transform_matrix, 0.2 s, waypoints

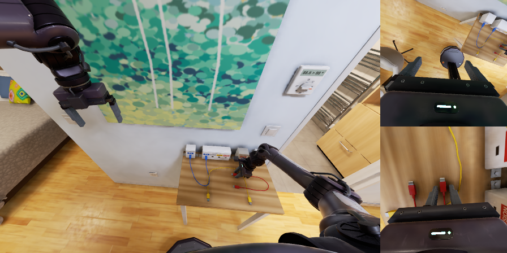R 468 -385 15, 9 27 -96, 95 -31 0, 28. L 507 225 541, 0 0 -100, 0 -100 0, 110. Base. Camera 138 -16 820, 71 -12 -69, -17 -99 0
right matrix: 0.296 0.951 0.087 0.468 0.913 -0.309 0.266 -0.385 0.280 0.001 -0.960 0.015; gripper: 0.028
left matrix: 1.000 -0.001 -0.002 0.507 -0.001 -1.000 0.001 0.225 -0.002 -0.001 -1.000 0.541; gripper: 0.110
base: 0.000 0.000 0.000

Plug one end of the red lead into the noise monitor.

right matrix: 0.296 0.951 0.088 0.468 0.913 -0.309 0.266 -0.385 0.280 0.001 -0.960 0.015; gripper: 0.000
left matrix: 1.000 0.000 -0.002 0.507 0.000 -1.000 0.000 0.226 -0.002 0.000 -1.000 0.541
